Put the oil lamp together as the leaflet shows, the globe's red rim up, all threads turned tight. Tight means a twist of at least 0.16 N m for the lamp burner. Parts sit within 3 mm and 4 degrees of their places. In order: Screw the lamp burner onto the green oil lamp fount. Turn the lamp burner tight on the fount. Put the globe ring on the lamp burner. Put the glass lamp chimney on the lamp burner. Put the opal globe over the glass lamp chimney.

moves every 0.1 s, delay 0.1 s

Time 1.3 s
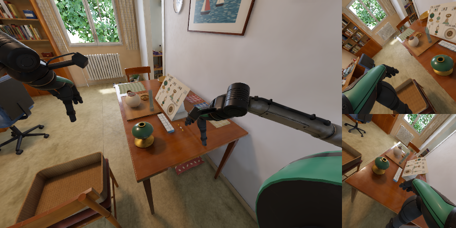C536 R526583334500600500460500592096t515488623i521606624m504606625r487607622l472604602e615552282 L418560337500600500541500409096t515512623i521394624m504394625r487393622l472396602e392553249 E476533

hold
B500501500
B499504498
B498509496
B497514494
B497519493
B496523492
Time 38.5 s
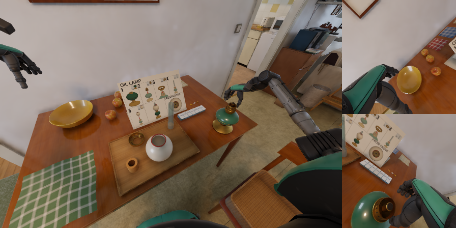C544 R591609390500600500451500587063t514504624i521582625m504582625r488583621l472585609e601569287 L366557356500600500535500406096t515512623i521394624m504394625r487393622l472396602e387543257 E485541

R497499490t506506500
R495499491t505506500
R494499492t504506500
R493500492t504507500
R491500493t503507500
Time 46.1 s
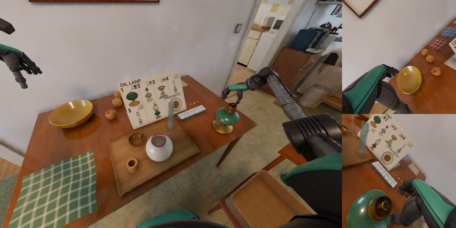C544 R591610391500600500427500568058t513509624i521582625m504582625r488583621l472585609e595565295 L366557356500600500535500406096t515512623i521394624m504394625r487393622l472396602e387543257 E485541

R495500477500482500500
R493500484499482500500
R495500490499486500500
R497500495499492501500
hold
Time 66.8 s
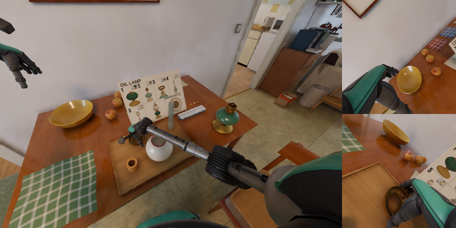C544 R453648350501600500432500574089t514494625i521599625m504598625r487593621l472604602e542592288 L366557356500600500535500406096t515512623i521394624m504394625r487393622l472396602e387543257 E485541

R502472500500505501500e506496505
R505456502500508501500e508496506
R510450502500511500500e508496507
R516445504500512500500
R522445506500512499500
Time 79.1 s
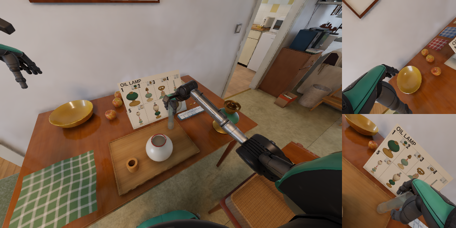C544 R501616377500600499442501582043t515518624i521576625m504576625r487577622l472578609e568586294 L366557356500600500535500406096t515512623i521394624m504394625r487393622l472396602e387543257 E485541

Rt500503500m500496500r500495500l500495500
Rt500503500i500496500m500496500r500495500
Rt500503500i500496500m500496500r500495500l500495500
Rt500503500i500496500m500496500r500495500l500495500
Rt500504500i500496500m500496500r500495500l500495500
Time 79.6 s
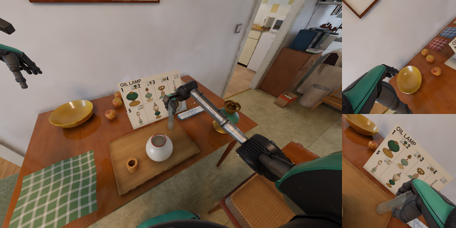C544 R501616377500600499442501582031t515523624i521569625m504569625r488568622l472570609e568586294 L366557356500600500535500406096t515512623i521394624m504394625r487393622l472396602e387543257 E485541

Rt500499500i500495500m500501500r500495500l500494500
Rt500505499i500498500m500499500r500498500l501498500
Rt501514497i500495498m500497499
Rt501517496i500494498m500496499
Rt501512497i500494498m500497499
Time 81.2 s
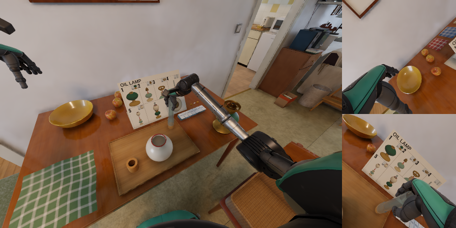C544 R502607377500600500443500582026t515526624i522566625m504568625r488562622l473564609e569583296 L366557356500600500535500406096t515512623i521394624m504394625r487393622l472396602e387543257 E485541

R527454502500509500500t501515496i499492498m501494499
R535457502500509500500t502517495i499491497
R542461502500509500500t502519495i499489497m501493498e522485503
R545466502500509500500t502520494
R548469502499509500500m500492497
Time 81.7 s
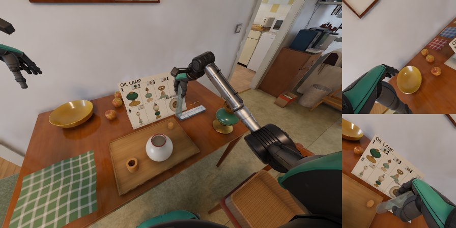C544 R516586378500600500456500590025t516527624i521566625m504568626r488562622l473564609e575578298 L366557356500600500535500406096t515512623i521394624m504394625r487393622l472396602e387543257 E485541

R549472502499509500500
R550474503500509500500
R552476503500509499500
R553479502500509499500
R554481502500510500500
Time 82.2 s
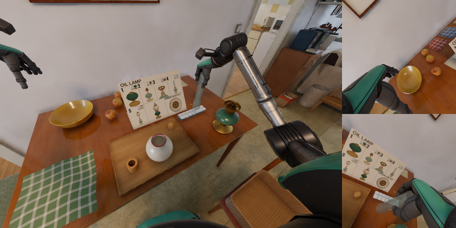C544 R540573379500600500470500595025t516527624i521567625m504568626r488562622l473564609e587572297 L366558356500600500535500406096t515512623i521394624m504394625r487393622l472396602e387543257 E485541

R554484503500510500500
R555485503500509500500
R555488503500509499500
R555490502500509499500
R554495502500509499500
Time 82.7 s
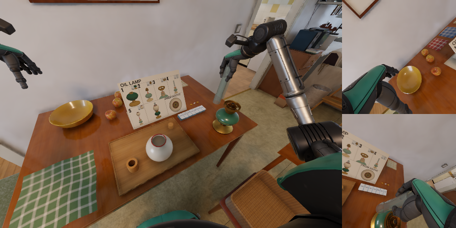C544 R567565380499600500486499599025t516527624i521567625m504568626r488562622l473564609e597567293 L366558356500600500535500406096t515512623i521394624m504394625r487393622l472396602e387543257 E485541

R550500502500508500500
R537507502500507500500
R523512501500505500500
R510511501
R503506500
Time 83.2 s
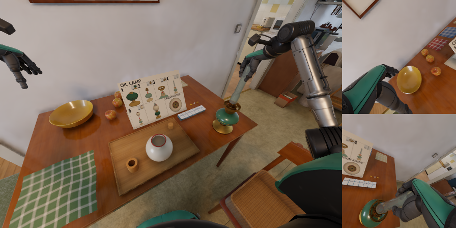C544 R588565381499600500498500600025t516527624i521567625m504568625r488562622l473564609e603565288 L366557356500600500535500406096t515512623i521394624m504394625r487393622l472396602e387543257 E485541

R500501500500500499500
hold
hold
R500500499
hold
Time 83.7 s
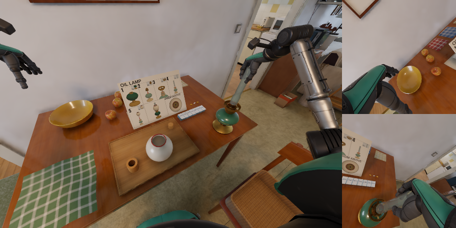C544 R589568381500600500499500600025t516527624i521567625m504568625r488562622l473564609e603565287 L366557356500600500535500406096t515512623i521394624m504394625r487393622l472396602e387543257 E485541

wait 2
R500501500
R500503500t501518495i499488497
R500504499
R500505499
R500505499
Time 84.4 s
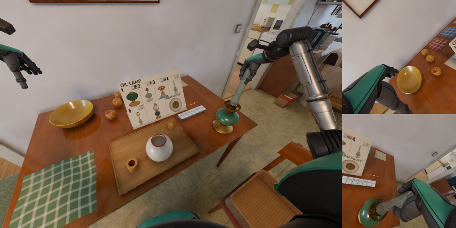C544 R589569381500600500499500600025t516527624i521566625m504568625r488562622l473564609e603566286 L366557356500600500535500406096t515512623i521394624m504394625r487393622l472396602e387543257 E485541

R500506500
R500506500
R500506500
R499506499
R499506499
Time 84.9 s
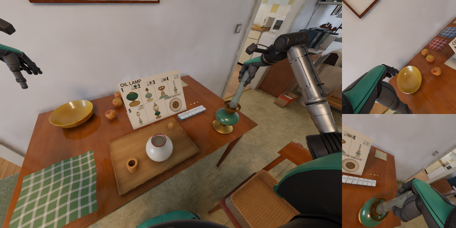C544 R589572381500600500500500600025t516527624i521566625m504568625r488562622l473564609e604567285 L366557356500600500535500406096t515512623i521394624m504394625r487393622l472396602e387543257 E485541

R500506500
R500505500
R500506500
R500506499
R500506499
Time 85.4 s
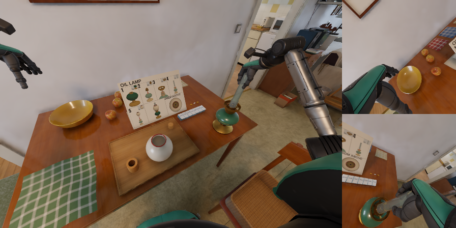C544 R589575381500600500500500600025t516527624i521566625m504567625r488562622l473564609e604569284 L366557356500600500535500406096t515512623i521394624m504394625r487393622l472396602e387543257 E485541

R500505500
R500506500
R500499500
hold
hold
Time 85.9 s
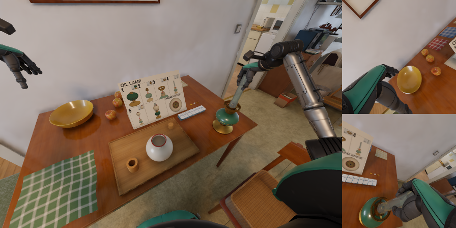C544 R589577381500600501500499600025t516527624i521566625m504567625r488562622l473564609e604569284 L366557356500600500535500406096t515512623i521394624m504394625r487393622l472396602e387543257 E485541

hold
hold
hold
Rt500513497i500492498m501494498
R500499500t500504499i500498499m500498499
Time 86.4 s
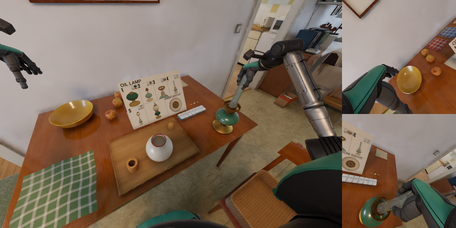C544 R589576381500600500500500600025t516527624i521566625m504567625r488562622l473564609e604569284 L366557356500600500535500406096t515512623i521394624m504394625r487393622l472396602e387543257 E485541

Rt500499500i500501500m500501500r500501500l500501500
R500496500t500499500i500502500m500502500r500502500l500502500
R500486500t500499500i500502500m500502500r500503500l500503500
R500474500t500498500i500502500m500502500r500503500l500503500
R500465499t500494500i500506500m500505500r500508500l500508500
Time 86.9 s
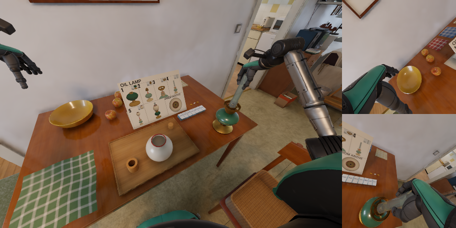C544 R589575381500600500499500600030t515524624i521569625m504570625r487563622l473566609e603568285 L366557356500600500535500406096t515512623i521394624m504394625r487393622l472396602e387543257 E485541

R500462499t500489500i500511500m500511500r500511500l500513500
R496468497500499500500t500486500i500515500m500515500r500516500l500520500
R489477494500497500500t500483500i500517500m500517500r500520500l500519499
R475487488500494500500t500483500i500517500m500517500r500517501l500516496
R463494482500492500500t500484500i500515500m500514500r500518500l500510496
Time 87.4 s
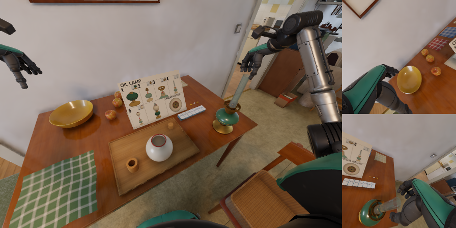C544 R587559380500600500498500600062t515509624i521586626m504586626r487583622l472589609e603562290 L366557356500600500535500406096t515512623i521394624m504394625r487393622l472396602e387543257 E485541

R453501477500490500500l500508497
R450505474500489500500r500507499l500505498
R448508474499488501500
R449510474499489501500
R449513474499489501500
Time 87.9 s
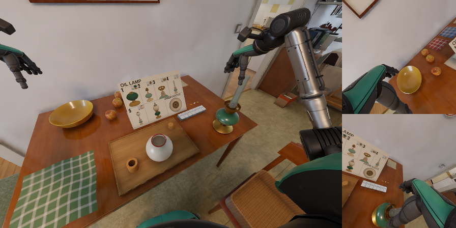C544 R568559370501600501483499599092t515493624i521601626m504600626r487600622l473599605e601567289 L366558356500600500535500406096t515512623i521394624m504394625r487393622l472396602e387543257 E485541

R450514474500489500500
R450516475500488500500
R450517475499488501500
R450518475499489501500
R451519475499489501500
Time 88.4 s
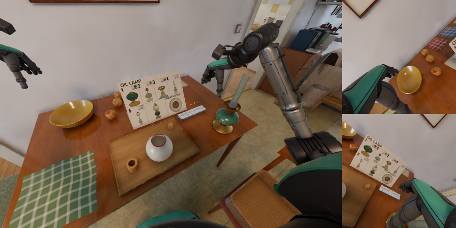C544 R540567357500600501462499593093t515493624i521601626m504600626r487601622l472600604e595574289 L366557356500600500535500406096t515512623i521394624m504394625r487393622l472396602e387543257 E485541

R452521475500489500500
R453523476500489500500
R454524476500489501500
R454526477500489501500
R455529477500489501500
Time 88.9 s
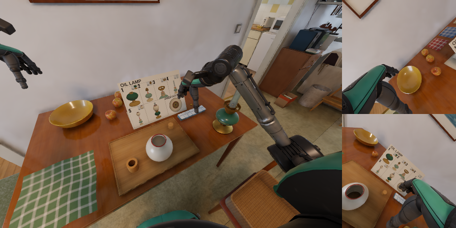C544 R516577344500600500446500584093t515493624i521601626m504600626r487601622l472600604e588581289 L366557356500600500535500406096t515512623i521394624m504394625r487393622l472396602e387543257 E485541

R457531478500489500500
R460535479500489500500
R462538480500488500500
R467543482500489501500
R473545486500489501500
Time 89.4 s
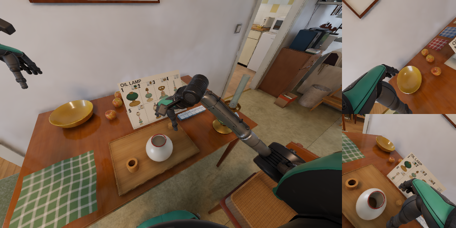C544 R495594334501600500431500572093t515493624i521601626m504600626r487601622l472600604e580588287 L366558356500600500535500406096t515512623i521394624m504394625r487393622l472396602e387543257 E485541

R483543491500491501500
R491535495500493501500
R498522498
R500510500500499500500
R500502501
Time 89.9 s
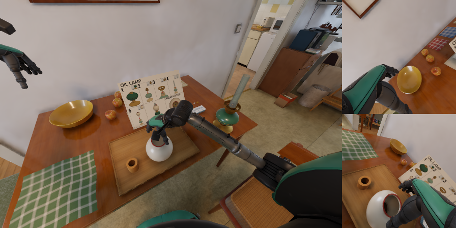C544 R487613330500600500421500562093t515493624i521601626m504600626r487601622l472600604e579592281 L366557356500600500535500406096t515512623i521394624m504394625r487393622l472396602e387543257 E485541

hold
R500500500
R501500500
hold
hold
hold
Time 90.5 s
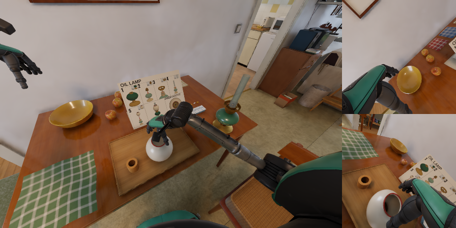C544 R487613330500600500421500562093t515493624i521601626m504600626r487601622l472600604e579592281 L366558356500600500535500406096t515512623i521394624m504394625r487393622l472396602e387543257 E485541

R500507500t500501500r500498500l500498501
R501515501t500507502i500497501m500499500
R501519501t500502500i500499500l500501500
R501517501t500504501i500498500l499500500
R500510500t500511501i500495501m500497500l500499500
Rt500498499i500500499m500499500
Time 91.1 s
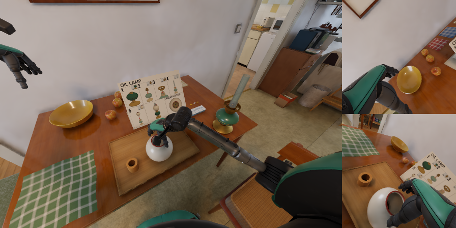C544 R487619330500600500421500562087t515497625i521599626m504599626r487599622l472600605e580593279 L366558356500600500535500406096t515512623i521394624m504394625r487393622l472396602e387543257 E485541

Rt499500500i500499500m500499500
Rt500506500i500496500m500497500
Rt500496499i500501500m500501500
Rt500498498i500498499m500496499r500495500l499494502
Rt500497499m500496500
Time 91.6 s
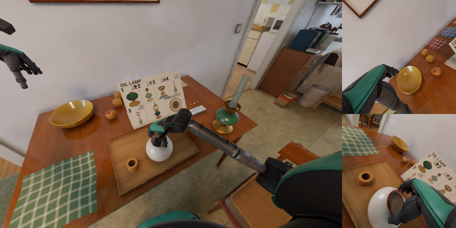C544 R487621330500600500421500562077t515503626i521594626m504596626r487599622l473595607e580593278 L366557356500600500535500406096t515512623i521394624m504394625r487393622l472396602e387543257 E485541

Rt500502499i500498499m500495500r500495500l499494501
Rt500504500i500495500m500495500r500495500l500498500
Rt500504500i500494500m500495500r500495500l500500499
Rt500505500i500494500m500495500r500495500l499502499
Rt500505500i500495500m500495500r500495500l499503498
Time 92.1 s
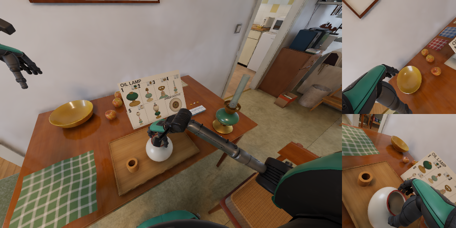C544 R487621330500600500421500562072t515503624i521589625m504589625r487591622l474583611e580593278 L366557356500600500535500406096t515512623i521394624m504394625r487393622l472396602e387543257 E485541

Rt500504500i500499500m500499500r500495500l499504498
Rt500505500i500496500m500499500r500494500l499502498
Rt500517499i500491500m500496499r500496500
Rt501527497i500485499m500492499
Rt501529497i499484499m500491499
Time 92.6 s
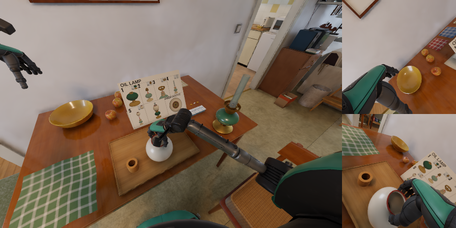C544 R487621330500600500421500562067t515506624i521587625m504588625r488583622l473583610e580594278 L366558356500600500535500406096t515512623i521394624m504394625r487393622l472396602e387543257 E485541

Rt502530496i499481499m500489499r500498500l500499500
Rm501488499r500497500l500497500
hold
Rr500496500l500499500
hold
R500498500
R501487500
R502472501500501500500
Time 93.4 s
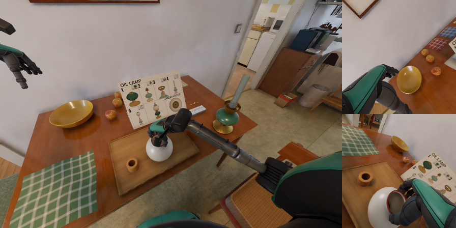C544 R487621330500600500421500562064t516507625i521586625m504587625r487580622l472582609e580593278 L366558356500600500535500406096t515512623i521394624m504394625r487393622l472396602e387543257 E485541

R505456503500503500500
R509447505500504500500
R515443508500504500500
R521444511500504500500
R526446513499504500500
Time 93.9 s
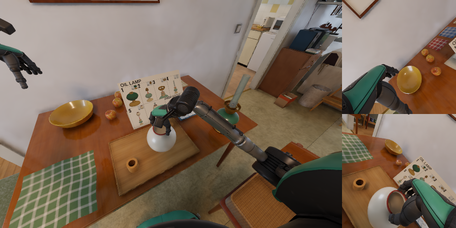C544 R492598333500600500425500566064t516507625i521586626m504587625r487580622l472582609e579589285 L366558356500600500535500406096t515512623i521394624m504394625r487393622l472396602e387543257 E485541

R529449514499504500500
R531451516500504499500
R533453518500504499500
R536456519500504499500
R538458519500504500500t500531495e515475511
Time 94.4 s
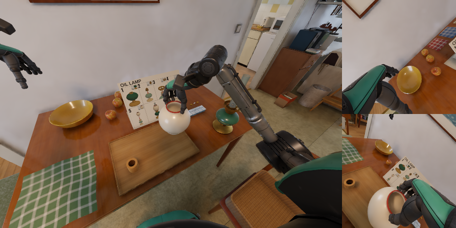C544 R507573340500600500429500571064t516507625i521586626m504586625r487580622l472582609e582580293 L366558356500600500535500406096t515512623i521394624m504394625r487393622l472396602e387543257 E485541

R540459520500504500500e521471509
R541460521500504500500e525466507
R542463521500504500500e525466504
R543464521500504500500e521470502
R544466522500504499500e521469499
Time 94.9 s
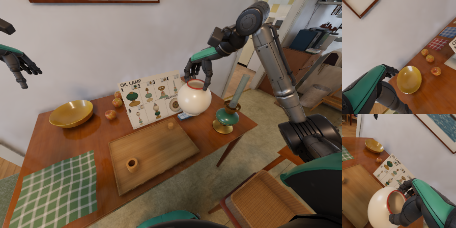C544 R527554350500600500434500575064t515507624i521586626m504587626r487580622l472582609e592566297 L366558356500600500535500406096t515512623i521394624m504394625r487393622l472396602e387543257 E485541

R545466523500504499500e517471499
R545468523500505500500e512475500
R546470523500505500500
R546472523500504500500e508476501
R547473524501504499500e509474499
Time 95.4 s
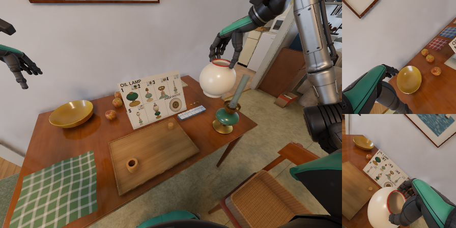C544 R549539362500600499440500580064t515507624i521586626m504587626r487580622l472582609e599553297 L366558356500600500535500406096t515512623i521394624m504394625r487393622l472396602e387543257 E485541

R549474524501504499500e505476501
R549475524501504500500e499479504
R549478524500504500500
R549481525500505499500
R546488523500504499500
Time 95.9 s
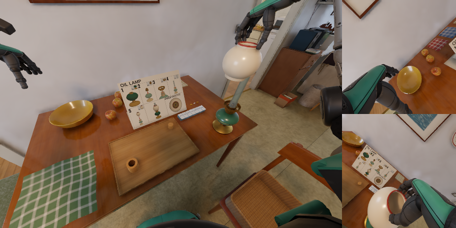C544 R574527374499600499445500584064t515507624i521586626m504587626r487580622l472582609e600541299 L366557356500600500535500406096t515512623i521394624m504394625r487393622l472396602e387543257 E485541

R539493520501503499500
R526502513501502499500
R514509507501502499500
R505509502
R501503500
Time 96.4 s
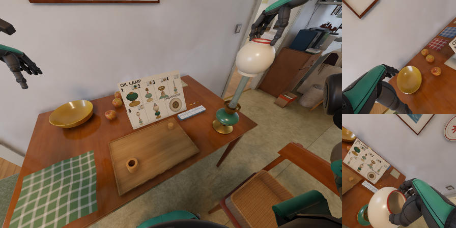C544 R588527381500600499449500586064t515507624i521586626m504587626r487580622l472582609e598534301 L366558356500600500535500406096t515512623i521394624m504394625r487393622l472396602e387543257 E485541

hold
hold
hold
hold
R499498499
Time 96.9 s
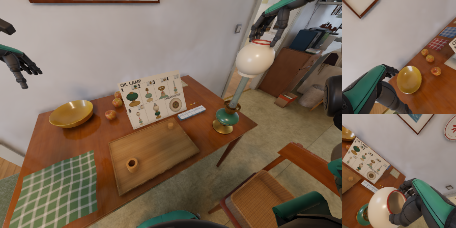C544 R588528381500600500449500586064t515507624i521586626m504587626r487580622l472582609e599535300 L366558356500600500535500406096t515512623i521394624m504394625r487393622l472396602e387543257 E485541

hold
hold
hold
R500509499t502531495i499482498m500489498r501497499
R500520499
R500532499
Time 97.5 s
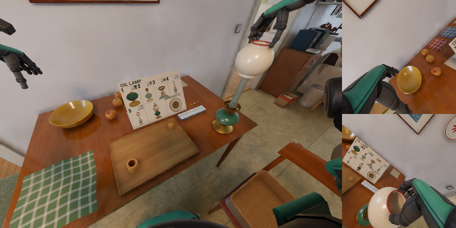C544 R588530381500600500449500586064t515507624i521586625m504587625r488580622l472582609e599536300 L366558356500600500535500406096t515512623i521394624m504394625r487393622l472396602e387543257 E485541

R500537499
R500540498
R500540498
R500540498
R500541499e513513482
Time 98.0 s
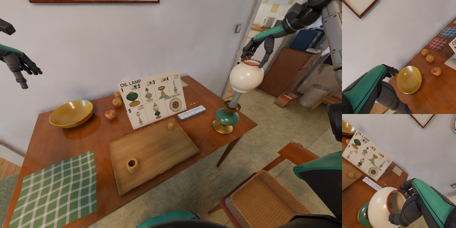C544 R588550381500600500449500586064t516507624i521586625m504586625r488579621l472582609e605547293 L366558356500600500535500406096t515512623i521394624m504394625r487393622l472396602e387543257 E485541

R500541499
R500539498
R500534498
R500527499
R500515499
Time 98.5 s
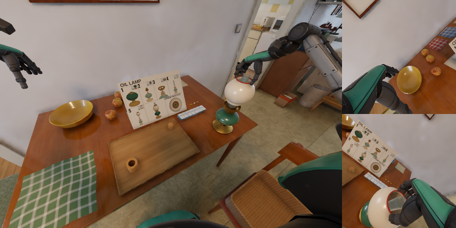C544 R588569380500600500450500586064t516507624i521586625m504586625r488579621l472582609e611552285 L366557356500600500535500406096t515512623i521394624m504394625r487393622l472396602e387543257 E485541

R500506499
Rt500531495
R500500500500499500500
hold
hold
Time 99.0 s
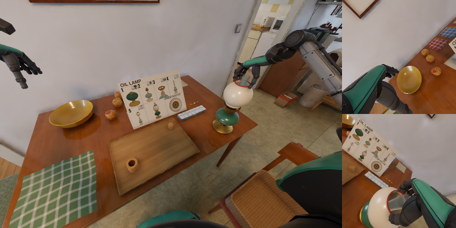C544 R588572381500600500449500586064t515507624i521586625m504586625r488579621l472582609e611554283 L366557356500600500535500406096t515512623i521394624m504394625r487393622l472396602e387543257 E485541

hold
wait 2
R500500499
R500502500
R501503500
R501504500
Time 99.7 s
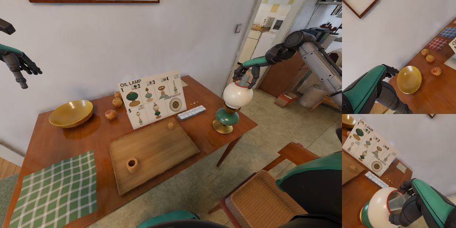C544 R588573381500600500449500586064t515507624i521586625m504586625r488580621l472582609e611554283 L366557356500600500535500406096t515512623i521394624m504394625r487393622l472396602e387543257 E485541

R500505499
R500505499
R500505499
R500504499
R500505499
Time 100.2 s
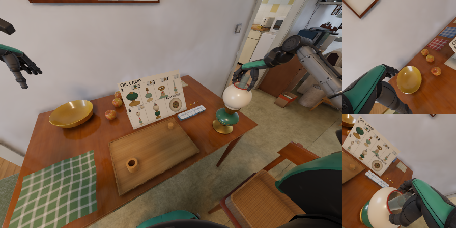C544 R589576381500600500449500586064t515507624i521586625m504586625r488580621l472582609e612555282 L366557356500600500535500406096t515512623i521394624m504394625r487393622l472396602e387543257 E485541

R500504500
R500505500
R499505500
R500498500
R500498500
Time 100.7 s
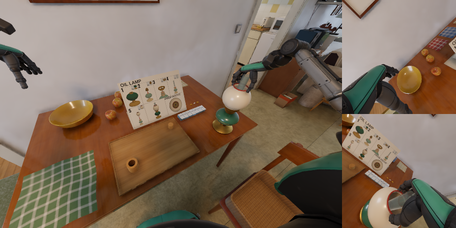C544 R589578381500600500449500586064t515507624i521585625m504586625r488579621l472582609e612555282 L366557356500600500535500406096t515512623i521394624m504394625r487393622l472396602e387543257 E485541

hold
hold
hold
hold
R500500499t501524498i499487499m501493499r500498500
